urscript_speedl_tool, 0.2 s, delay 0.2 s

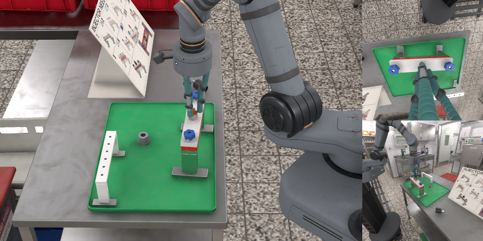R 7 924 1179, -1 100 1, 56 1 -83, 22. Camera 1090, -2 63 77, 100 3 0

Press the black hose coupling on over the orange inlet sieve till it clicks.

speedl(in_tool([0.013, -0.020, -0.121, 0.04, -0.01, 0.00]), a=5)
rq_move(212)
